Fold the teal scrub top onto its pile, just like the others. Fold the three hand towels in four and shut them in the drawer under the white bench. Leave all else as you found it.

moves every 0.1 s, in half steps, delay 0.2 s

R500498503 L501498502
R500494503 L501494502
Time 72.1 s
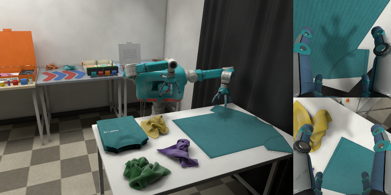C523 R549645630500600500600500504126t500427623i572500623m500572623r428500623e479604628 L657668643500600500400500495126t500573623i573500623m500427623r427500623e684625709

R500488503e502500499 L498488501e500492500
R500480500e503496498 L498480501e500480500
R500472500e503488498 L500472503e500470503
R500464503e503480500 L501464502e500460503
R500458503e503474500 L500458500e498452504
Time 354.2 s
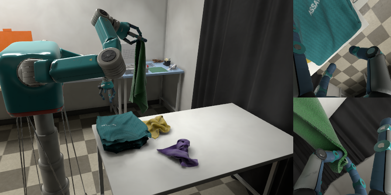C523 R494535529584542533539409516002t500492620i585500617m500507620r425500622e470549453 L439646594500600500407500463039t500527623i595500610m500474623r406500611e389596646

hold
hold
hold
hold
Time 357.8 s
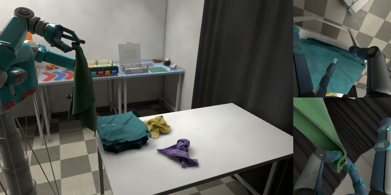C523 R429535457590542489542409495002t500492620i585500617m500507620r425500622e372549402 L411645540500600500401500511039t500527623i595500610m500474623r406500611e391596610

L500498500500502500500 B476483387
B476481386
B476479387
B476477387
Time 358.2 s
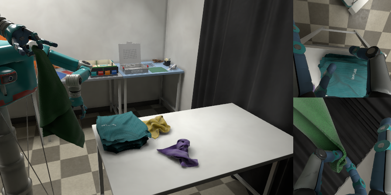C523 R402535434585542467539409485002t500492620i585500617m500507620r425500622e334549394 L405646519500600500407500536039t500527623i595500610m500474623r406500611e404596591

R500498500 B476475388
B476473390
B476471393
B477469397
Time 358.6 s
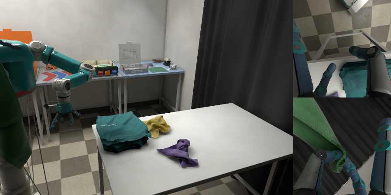C523 R368535416573542446534409475002t500491620i585500617m500507619r425500622e296549396 L395646497500600500420500560039t500527623i595500610m500474623r406500611e412596570

B477467400
B478465404
B480463409
B481461414
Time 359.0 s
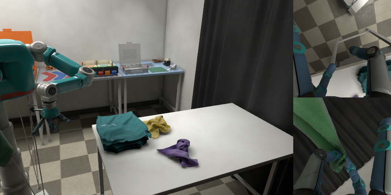C523 R341535409560542432528409469002t500491620i585500617m500507619r425500622e265549404 L383645484500600500433500575039t500527623i595500610m500474623r406500611e414596551

B482459418
B483458424
B485456431
Rm500476481 B486454438
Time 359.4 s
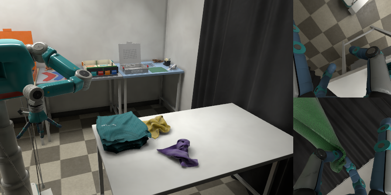C523 R322535407551542425524409465002t500491620i585500617m500506619r425500622e244549414 L374646475500600500444500583039t500527623i595500610m500474623r406500611e414596536

R503498499 L500498500500498500500 B488453444
B490452451
B492450465
L503498499 B494448487
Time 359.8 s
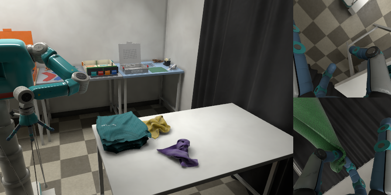C523 R307535407541542419519409463002t500491620i585500617m500506619r425500622e229549423 L366645468500600500454500589039t500527623i595500610m500474623r406500611e413596523

R506498502 B489448495
B478447500
R497492514 L496496511 B463450485
B451452476
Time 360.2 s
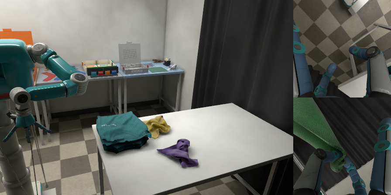C523 R308536410542543420520410462002t500491620i585500617m500506619r425500622e230549425 L366646473499600500452499588039t500527623i595500610m500474623r406500611e412596529

B444453475
B439455475
B437456475
B439457475
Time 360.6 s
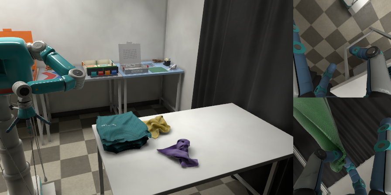C523 R298535429543542420520409463002t500491620i585500617m500506619r425500622e220549444 L356646492500600500452500588039t500527623i595500610m500474623r406500611e402596548

B445458475
B455458475
B467459475
B481459475
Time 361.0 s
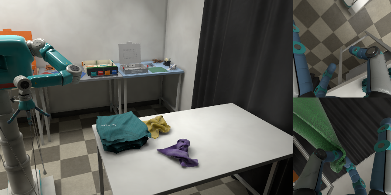C523 R288535449543542420520409463002t500491620i585500617m500506619r425500622e211549463 L346645512500600499452500588039t500527623i595500610m500474623r406500611e392596567

B491459473
B494459471
B493458476
B490458470
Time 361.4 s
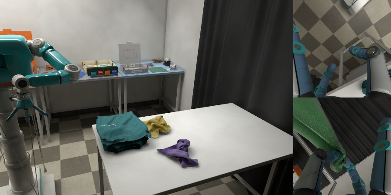C523 R282536450539542418519409462002t500491620i585500617m500506619r425500622e204549469 L342646511500600500455500589039t500527623i595500610m500474623r406500611e390596566

B488458455
R494496506 B486458441
L497496497 B484458431
L499498498 B482457424
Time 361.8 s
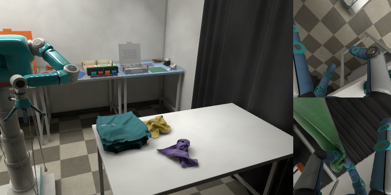C523 R272535455534542416516409461002t500491620i585500617m500506619r425500622e198549476 L336646511500600500461500592039t500527623i595500610m500474623r406500611e388596564

R501496502 L500498500 B481456418
R499496504 B481455414
B480453409
R498498500 B479452404
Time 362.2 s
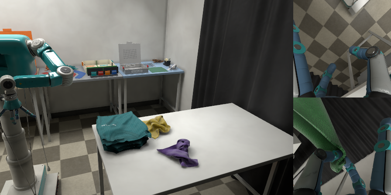C523 R254535461523542412511409459002t500491621i585500617m500506619r425500622e181549493 L325646508500600500474500597039t500527623i595500610m500474623r406500611e382596551

B479451399
B480449396
L498498500 B481447394
R498500496 B480447389
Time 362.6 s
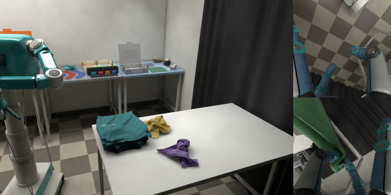C523 R227535474504542409502409458002t500491621i585500617m500506619r425500622e163549521 L307645506500600500494500600039t500527623i595500610m500474623r406500611e372596536

Rt500518487 L498498500500502500500 B479446386
B479444388
B479442389
B479440388
